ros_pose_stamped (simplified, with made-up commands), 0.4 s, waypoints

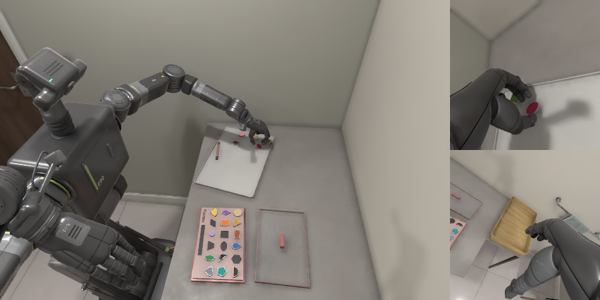R 313 -338 498, 0 0 -100, 100 0 0, 96, tips 15 -12 123, 21 106 124, 4 106 125, -13 107 122, -28 104 102. L 506 505 48, 0 0 -100, -96 -27 0, 29, tips 16 -25 125, 23 -68 125, 6 -69 126, -10 -40 66, -22 -39 60. Base. Camera 590 -538 1019, -17 70 -70, 98 19 -4
right_pose: {position: {x: 0.3126, y: -0.3383, z: 0.4984}, orientation: {x: 0.707, y: 0.707, z: 0.001, w: 0.000}}
right_gripper: {position: 0.0960}
right_thumb: {thumb_x: 0.0150, thumb_y: -0.0120, thumb_z: 0.1231}
right_index: {index_x: 0.0211, index_y: 0.1056, index_z: 0.1242}
right_middle: {middle_x: 0.0040, middle_y: 0.1063, middle_z: 0.1253}
right_ring: {ring_x: -0.0125, ring_y: 0.1067, ring_z: 0.1216}
right_little: {little_x: -0.0281, little_y: 0.1044, little_z: 0.1022}
left_pose: {position: {x: 0.5057, y: 0.5050, z: 0.0483}, orientation: {x: 0.798, y: -0.602, z: 0.001, w: 0.001}}
left_gripper: {position: 0.0285}
left_thumb: {thumb_x: 0.0156, thumb_y: -0.0249, thumb_z: 0.1245}
left_index: {index_x: 0.0235, index_y: -0.0681, index_z: 0.1254}
left_middle: {middle_x: 0.0064, middle_y: -0.0686, middle_z: 0.1257}
left_ring: {ring_x: -0.0096, ring_y: -0.0400, ring_z: 0.0660}
left_little: {little_x: -0.0217, little_y: -0.0388, little_z: 0.0595}
base: {forward: 0.0000, left: 0.0000, turn_left: 0.000}

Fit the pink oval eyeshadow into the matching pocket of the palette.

right_pose: {position: {x: 0.3127, y: -0.3394, z: 0.4978}, orientation: {x: 0.707, y: 0.707, z: 0.000, w: -0.001}}
left_pose: {position: {x: 0.5061, y: 0.5132, z: 0.0323}, orientation: {x: 0.830, y: -0.558, z: 0.001, w: 0.002}}
left_thumb: {thumb_x: 0.0154, thumb_y: -0.0243, thumb_z: 0.1245}
left_index: {index_x: 0.0244, index_y: -0.0678, index_z: 0.1254}
left_middle: {middle_x: 0.0064, middle_y: -0.0683, middle_z: 0.1257}
left_ring: {ring_x: -0.0097, ring_y: -0.0400, ring_z: 0.0661}
left_little: {little_x: -0.0215, little_y: -0.0392, little_z: 0.0593}
base: {forward: -0.0002, left: 0.0007, turn_left: 0.000}
